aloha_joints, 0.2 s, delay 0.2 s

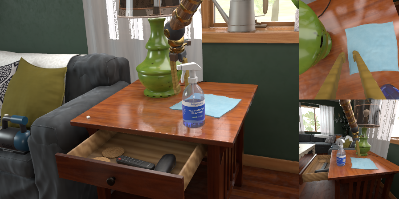R joints -49 53 76 -16 42 70, 792 785 696, 25 0 -97, -17 -98 -5, 33. Camera -645 274 1188, 85 41 -33, 41 -91 -7
[-0.848, 0.928, 1.332, -0.286, 0.726, 1.224, 0.24]

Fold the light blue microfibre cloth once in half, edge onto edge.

[-0.746, 0.936, 1.326, 0.063, 0.659, 0.921, 0.24]
